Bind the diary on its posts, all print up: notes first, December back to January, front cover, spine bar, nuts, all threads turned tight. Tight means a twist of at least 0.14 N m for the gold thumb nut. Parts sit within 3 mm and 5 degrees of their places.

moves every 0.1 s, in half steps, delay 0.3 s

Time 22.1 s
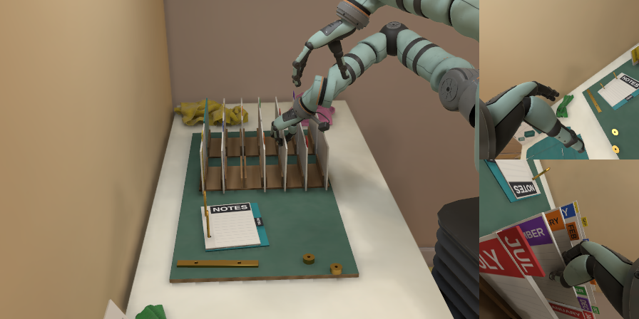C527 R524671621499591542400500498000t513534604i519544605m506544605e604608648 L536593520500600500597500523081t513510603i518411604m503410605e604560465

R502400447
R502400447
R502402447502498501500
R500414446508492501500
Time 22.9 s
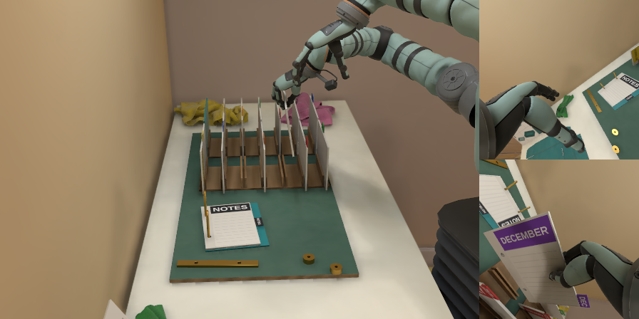C527 R524635601498590544400500495000t513534604i520544605m506544605e591609642 L536593520500600500597500523081t513510603i518411604m503410605e604560465

R491498475527472502500
R491498475525472502500
R491498475525472502500
R490498477527472502500e480534485
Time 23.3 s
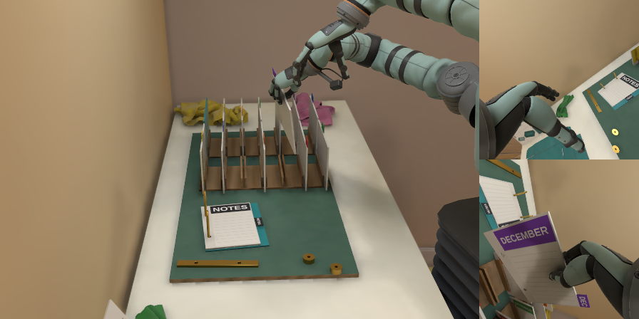C527 R522631594487580558403501476000t513534604i520544605m506544605e584613638 L537593520500600500597500523081t513510603i518411604m503410605e604560466

R492498477527472502500e484530487
R492500477525472502500
R492500477525472503500
R492500477525470503500
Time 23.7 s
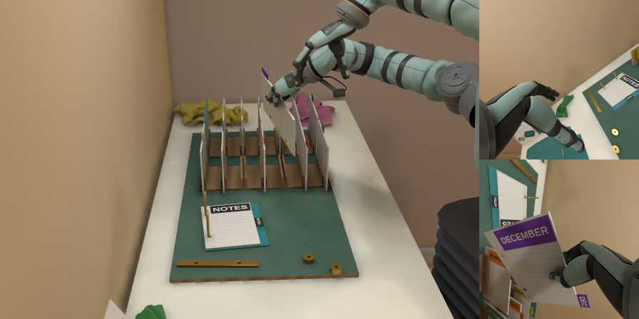C527 R518630590472567569410507457000t513534604i520544605m506544605e579618635 L537593520500600500597500523081t513510603i518411604m503410605e604560465

R494498478525470502500
R494498478525472502500
R491498479527472502500
R491498479527472502500
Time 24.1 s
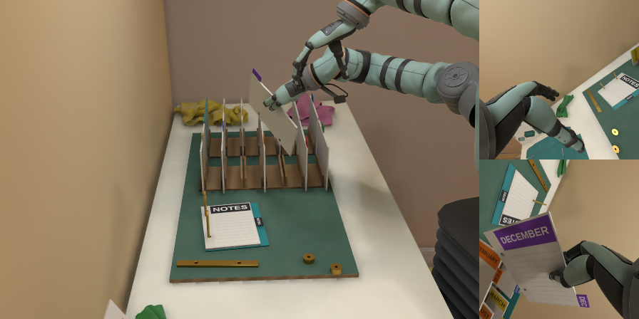C527 R515631585455553572421515440000t513534604i520544605m506544605e577622633 L537593520500600500597500523081t513510603i518411604m503410605e605560465

R493498480525472502500
R495498481525472502500
R494498483525472502500
R492502482525472502500
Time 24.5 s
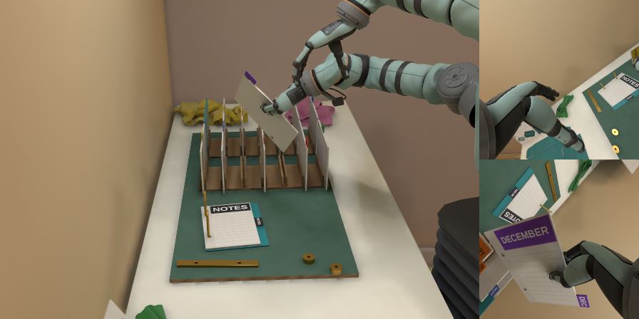C527 R512631581439537570435528429000t513534604i520544605m506544605e577625632 L537593520500600500597500523081t513510603i518411604m503410605e604560465

R492504482527472502500
R492506482527470502500
R493510484525470502500
R493514484525472502500
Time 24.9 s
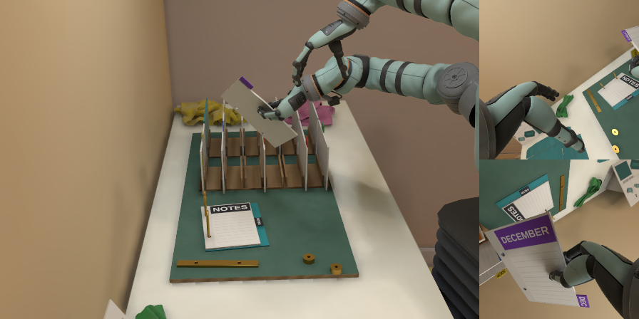C527 R510631577425524561451541424000t513534604i520544605m506544605e577625633 L537593520500600500597500523081t513510603i518411604m503410605e605560466

R493518484525472502500
R493520484525472502500
R493520484527472502500
R493520486527472502500
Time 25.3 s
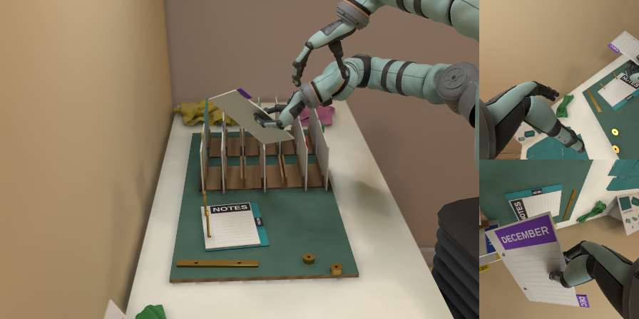C527 R507633573413512547467556424000t513534604i520544606m506544605e579626634 L537593520500600500597500523081t513510603i518411604m503410605e604560466

R493520486525472502500
R493522486525470502500
R493522486525470502500
R492524488525472502500
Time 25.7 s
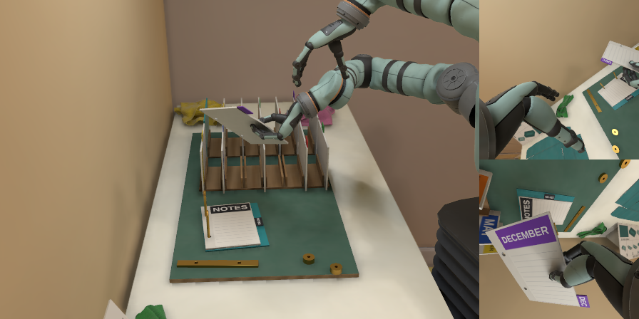C527 R505638569404503529481570431000t513534604i520544606m506544605e581626636 L537593520500600500597500523081t513510603i518411604m503410605e604560465

R492526488527472502500
R494530489527472502500
R494532489525472502500
R494534489525472502500
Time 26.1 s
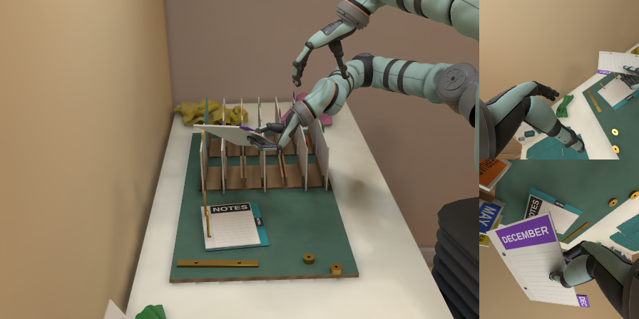C527 R502644566400498507494582444000t513534604i520544606m506544605e582626637 L537593520500600500597500523081t513510603i518411604m503410605e604560465

R494534489527472502500
R495536491527472502500
R495540491525472502500
R495542491525472502500
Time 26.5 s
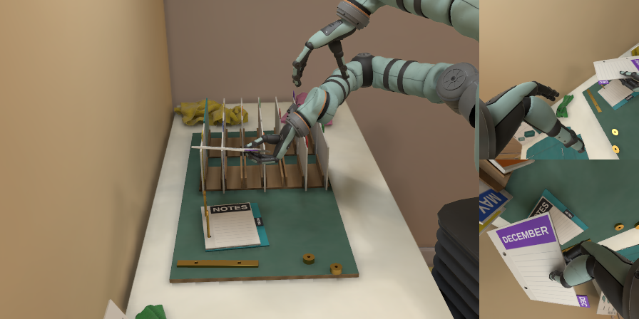C527 R500652563401497485503592461000t513534604i520544606m506544605e582626637 L537593520500600500597500523081t513510603i518411604m503410605e604560465

R495540491525472502500
R495538491525472502500
R497536492523474503500
R498526495517482500500
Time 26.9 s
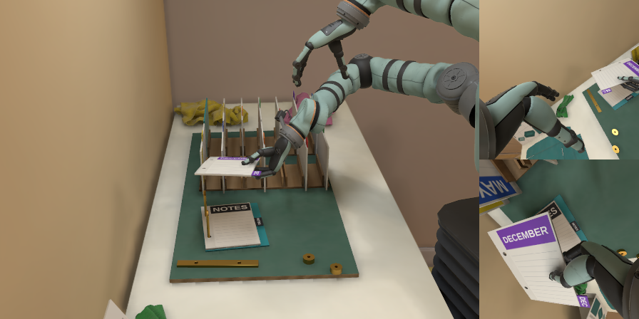C527 R498663560408501462508598483000t513534604i520544606m506544605e580627635 L537593520500600500597500523081t513510603i518411604m503410605e605560465

R499514497511490500500
R503504499506496500500
R503498499502498501500
hold
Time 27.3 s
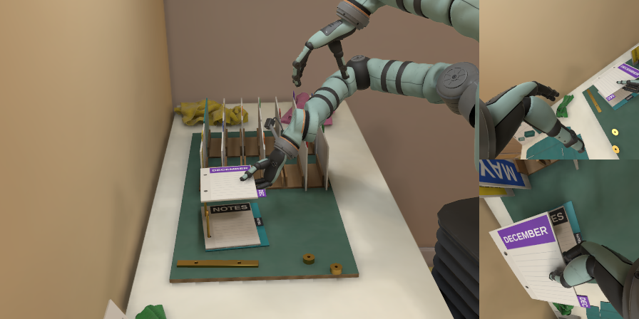C527 R497670559415507448509600498000t513534604i520544606m506544605e579627634 L536593520500600500597500523081t513510603i518411604m503410605e605560465

hold
R504506495503500497500
R505514493504498495500
R505518493504498495500
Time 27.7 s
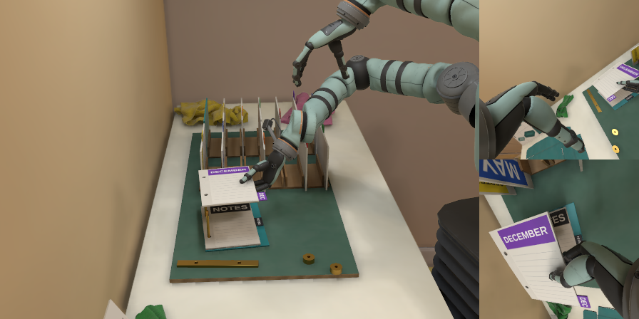C527 R497671559416508446509600501000t513534604i520544606m506544605e578627633 L537593520500600500597500523081t513510603i518411604m503410605e605560465

R504518495505498493500
R503516497504498495500
R501514496503500497500
R501512496
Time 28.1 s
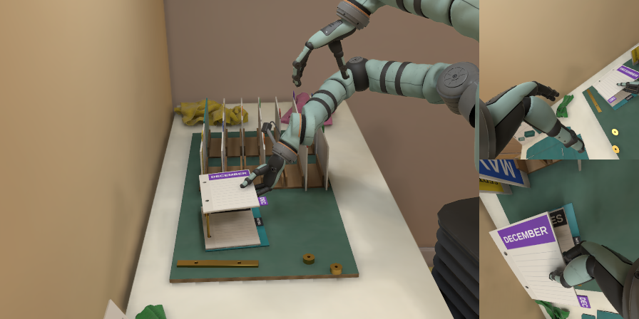C527 R497675558417512446511599504000t513534604i520544606m506544605e577628632 L537593520500600500597500523081t513510603i518411604m503410605e605560465

R501508498
R501512498501500496500
R501516498501500492500
R501516498501500492500
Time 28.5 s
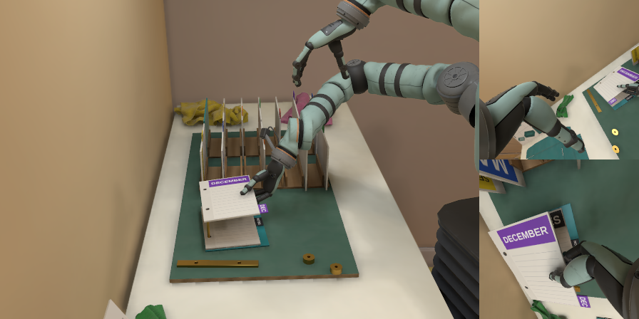C527 R497679557418515446514599506000t513534604i520544606m506544605e576629631 L537593520500600500597500523081t513510603i518411604m503410605e605560465

R501516498501500492500
R503508499500500494500
hold
hold
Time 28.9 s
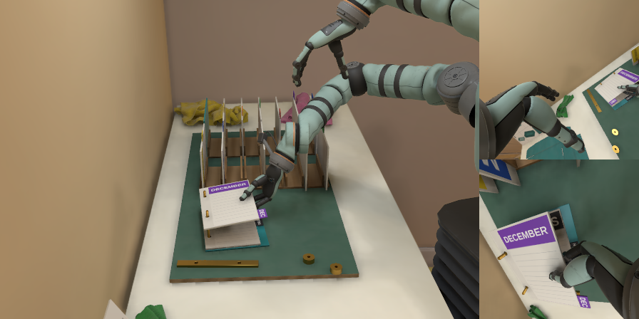C527 R497683557418519446519598507000t513534604i520544606m506544605e575630630 L537593520500600500597500523081t513510603i518411604m503410605e605560465

hold
R503500497501500498500t503519492i497489495m499490495
R501504498501500496500t501500500i500499500m500499500
R501506498502500494500t500499500i500501500m500501500
R503508499501500492500t500499500i500502500m499502500
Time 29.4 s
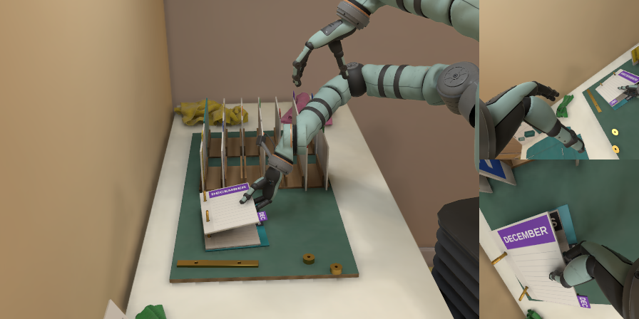C527 R497684557419522446522597507000t513534604i520544606m506544605e574630629 L537593520500600500597500523081t513510603i518411604m503410605e605560465

R503508499501500492500t500499499i500502499m500502499
R503508499500500494500t500498499i500502499m500502499
R507506499500500494500t499492500i500509500m500508500
R517502500t500489500i500512500m499512500
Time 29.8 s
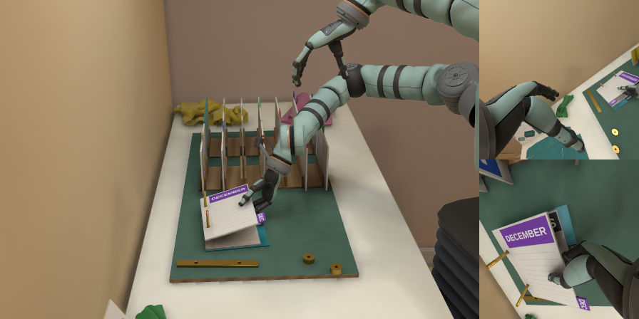C527 R496687557420526446526596508002t513531604i520546606m506546606e573630628 L536593520500600500597500523081t513510603i518411604m503410605e605560465

R538494502501500498500t500492501
R559488504i500505500
R570484509i500501500
R569480511498504499500t500499500
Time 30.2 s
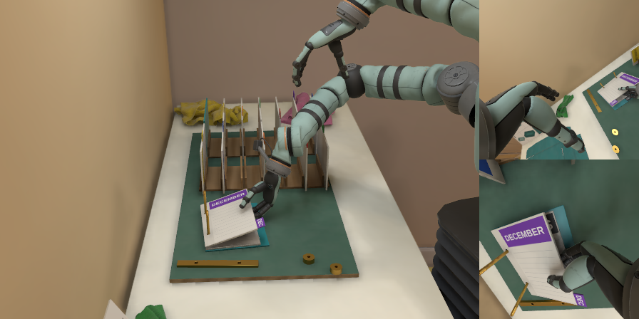C527 R498689558421530446530595508016t513525604i520554605m506553605e573630628 L536593520500600500597500523081t513510603i518411604m503410605e605560465

R553472517491512494500
R536464523484522491500
R524462527480528490500
R517462526479530487500
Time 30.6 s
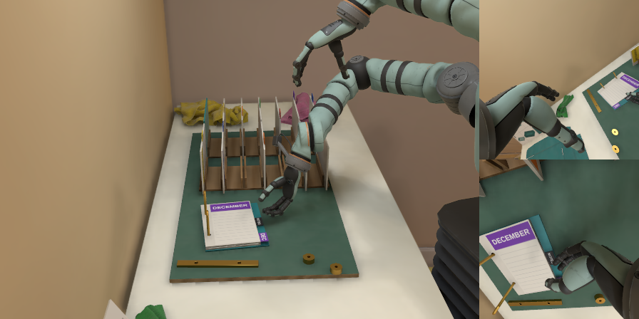C527 R511686560421530447531595507026t513520605i520559605m505559605e579626635 L537593520500600500597500523081t513510603i518411604m503410605e605560465

R513460527479530487500
R513458527478528489500
R513460527480528490500
R513460527480528490500
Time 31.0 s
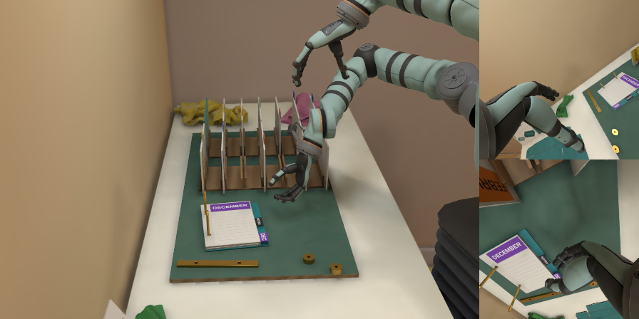C527 R517679566414530459538592487026t513520604i520559605m505559605e586619640 L537593520500600500597500523081t513510603i518411604m503410605e604560465

R511460526478530489500
R511460526478530489500
R513462527480528490500
R513464527480528490500
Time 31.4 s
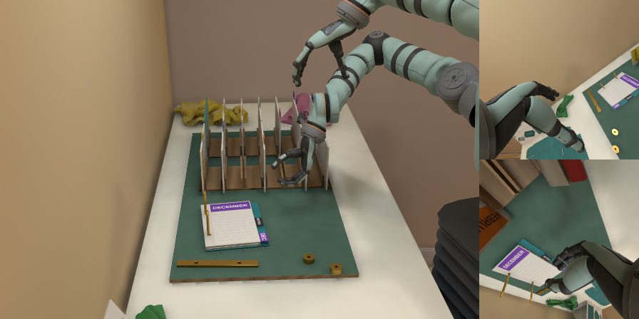C527 R519671573409532474540584465026t513520604i520559605m505559605e592612643 L537593520500600500597500523081t513510603i518411604m503410605e604560465

R514466529480530490500
R513468531480530490500
R513474533480528490500
R514476534478528489500
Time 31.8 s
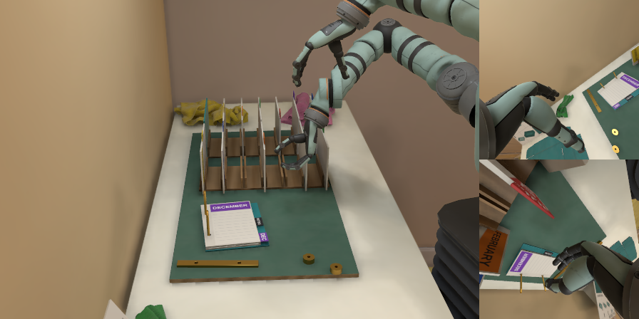C527 R521663580408537490536574443026t513520604i520559605m505559605e599604645 L537593520500600500597500523081t513510603i518411604m503410605e604560465

R515480536478530489500
R515482538480530490500
R515486538480528490500
R516488541480528490500
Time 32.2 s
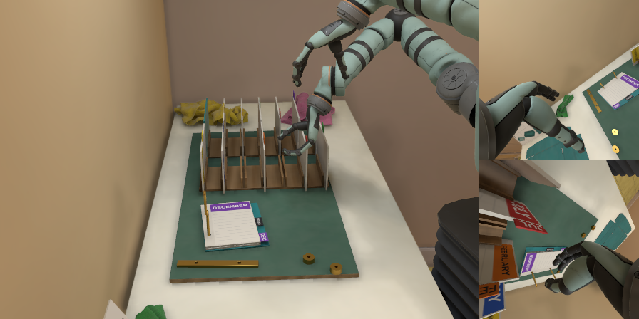C527 R524658588410544504527561425026t513520604i520559605m505559605e607596646 L537593520500600500597500523081t513510603i518411604m503410605e604560465

R515490543480530490500
R515492543481530488500
R515494543481530488500
R515494543478530489500
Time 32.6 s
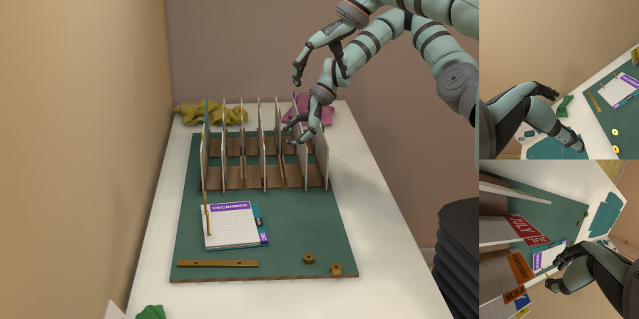C527 R527655599418554517511545411026t513520604i520559605m505559605e616588645 L537593520500600500597500523081t513510603i518411604m503410605e604560465

R515492543478528489500
R517492543480528490500
R516492545480530490500
R514492545481530488500
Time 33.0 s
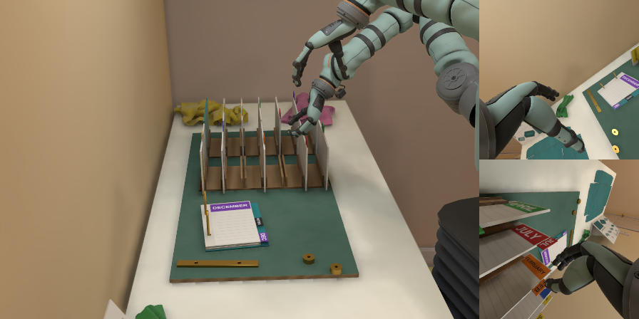C527 R530655607427563524495531405026t513520604i520559605m505559605e621585644 L537593520500600500597500523081t513510603i518411604m503410605e604560465

R515492543481528488500
R514492545480530490500
R516492545480530490500
R516492545480530490500
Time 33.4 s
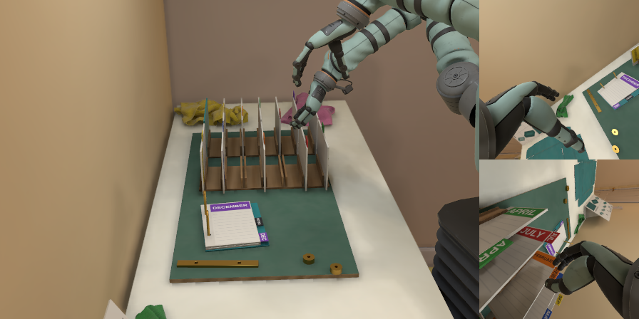C527 R533654619440575529474516405026t513520604i520559605m505559605e628584644 L537593520500600500597500523081t513510603i518411604m503410605e604560465

R514492545480530490500e517512505
R514494545480530490500e516520509
R516494545481528488500e515516506
R515492547481528488500e513512505
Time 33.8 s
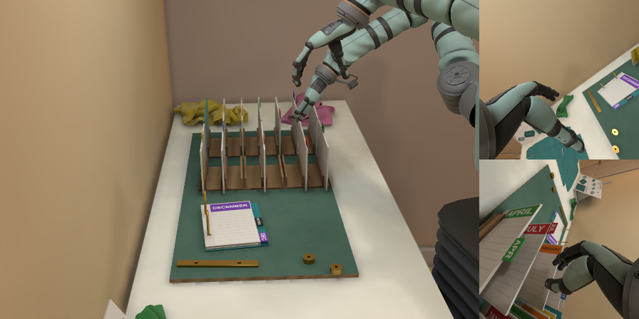C527 R536654628451582529456506410026t513520604i520559605m505559605e632584644 L537593520500600500597500523081t513510603i518411604m503410605e604560465

R514492546480530490500e512516507
R514492545478530489500e509514506
R516492545478530489500e507512505
R516492545480530490500e505512504
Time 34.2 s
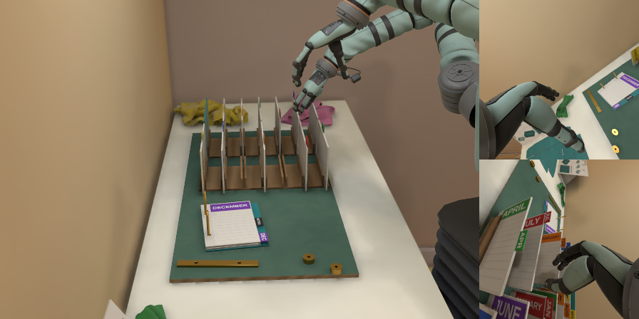C527 R539653638465590525438498422026t513520604i520559605m505559605e636588646 L537593520500600500597500523081t513510603i518411604m503410605e604560465

R516494545481530488500e502514505
R515496547481530488500e500514504
R515496547482528491500e498514506
R516496545480528490500e496512505
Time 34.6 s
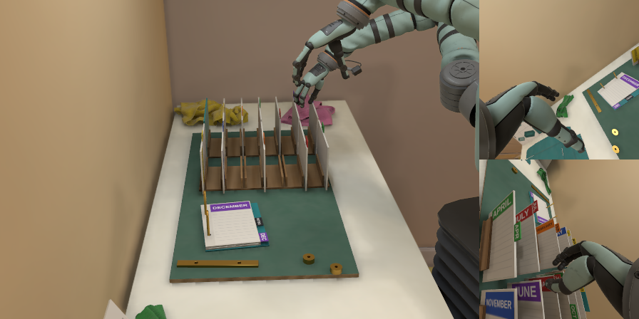C527 R543653648478596516421492439026t513520604i520559605m505559605e638590647 L537593520500600500597500523081t513510603i518411604m503410605e604560465

R516500545480530490500e495514507
R514502545480530490500e493520508
R514506545481530488500e491520507
R514508545481530488500e489518506
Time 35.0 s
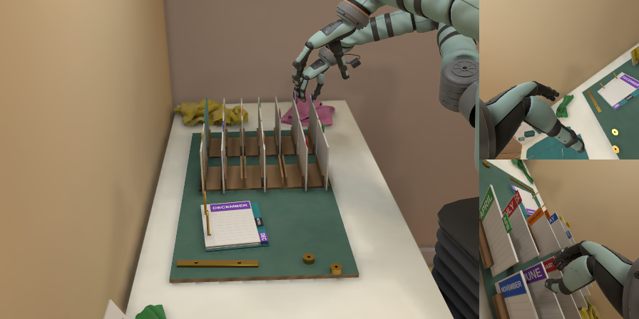C527 R546653659489599505409492459026t513520604i520559605m505559605e639593648 L537593520500600500597500523081t513510603i518411604m503410605e604560465

R515508543482528491500e489516506
R515510538484524491500e487514506
R510506528488518493500e488512504
R507502516493512495500e490510503
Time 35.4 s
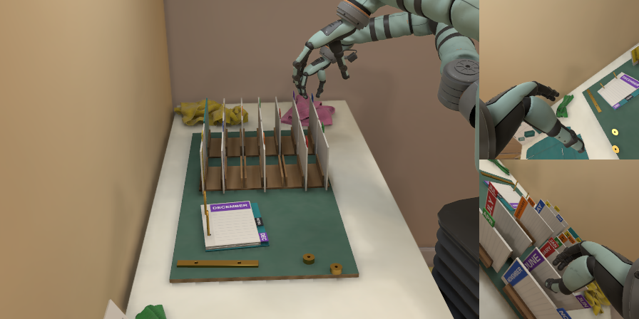C527 R549655670498599489401496485026t513520604i520559605m505559605e637598649 L537593520500600500597500523081t513510603i518411604m503410605e604560465

R504500506
R503496499500502500500
hold
hold
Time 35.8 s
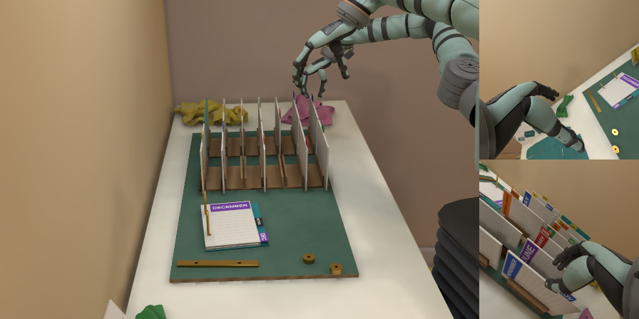C527 R551657675501598481400500497026t513520604i520559605m505559605e636600650 L537593520500600500597500523081t513510603i518411604m503410605e604560465

R504506500t500503500i500497500m500498500
R503520499t500505500i500495500m500496500
R503530499t500505500i500495500e496522505
R503538499t500504500i500495500m500496500
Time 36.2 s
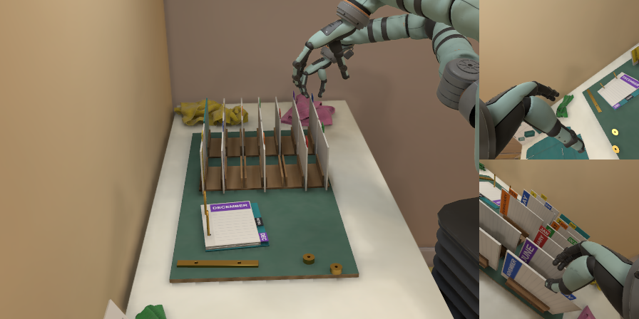C527 R551657675501598481400500498026t513520604i520559605m505559605e636600650 L537593520500600500597500523081t513510603i518411604m503410605e604560465

R503542499t500504500i500495500m500496500
R503540497t500504500i500495500m500496500
R503532497t500504500i500494500m500496500
R503520499t500504500i500494500m500496500
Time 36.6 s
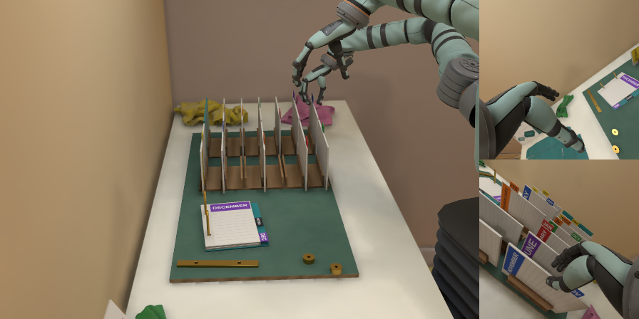C527 R551664675500598481400500498016t513525604i520553605m505555605e635604651 L537593520500600500597500523081t513510603i518411604m503410605e604560465

R503508499t500504500i500494500m500496500
Rt500504500i500495499m500496500
Rt499500500i500498499m500496500
Rm500496500
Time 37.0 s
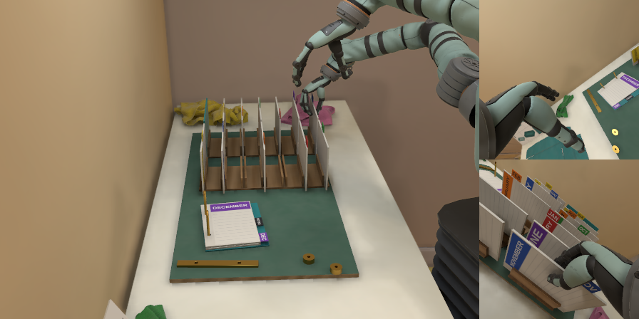C527 R551672675501598481400500498006t513529605i520547606m505550605e633606651 L537593520500600500597500523081t513510603i518411604m503410605e604560465

Rm500495500
R503494497t502517494i498492497m500495497
R503480497t504531485i496486494m499490493
R503460499t506540475i494481490m498485488
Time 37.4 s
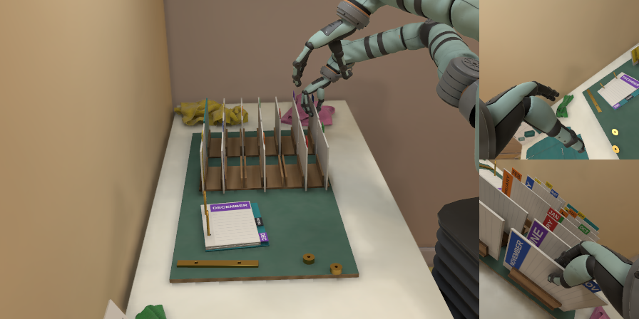C527 R551672675500598481400500498002t513530605i521544605m505545605e633606651 L537593520500600500597500523081t513510603i518411604m503410605e604560465

R503432499t506537477m499484489
R503408497
R503394497i494480489
R503388497
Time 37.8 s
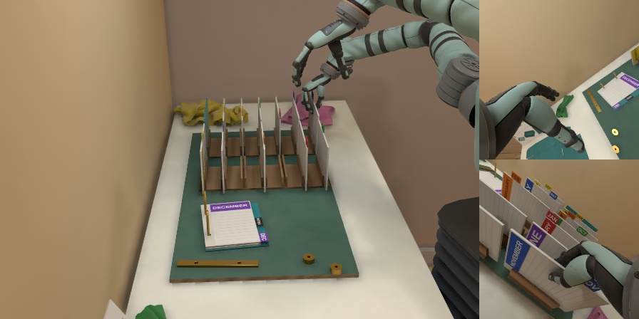C527 R551669676501598481400500498000t513533604i521543605m505544604e634605651 L536593520500600500597500523081t513510603i518411604m503410605e604560465

R500388494500498500500
R497394486504496501500
R487420467513486501500
R479448446519476501500
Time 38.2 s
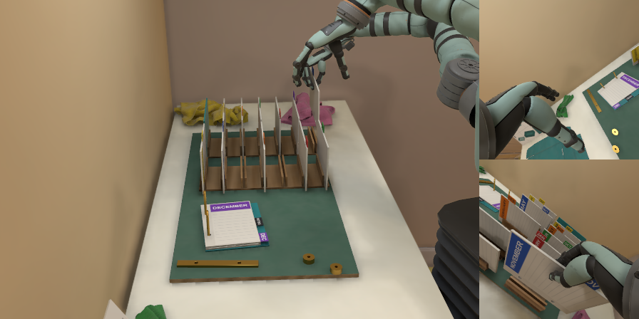C527 R551647676500598482400500498000t513533604i520544605m505544604e637600650 L537593520500600500597500523081t513510603i518411604m503410605e604560465

R474470436523474503500
R473482433525472503500
R475488434525472502500
R475490434525472502500
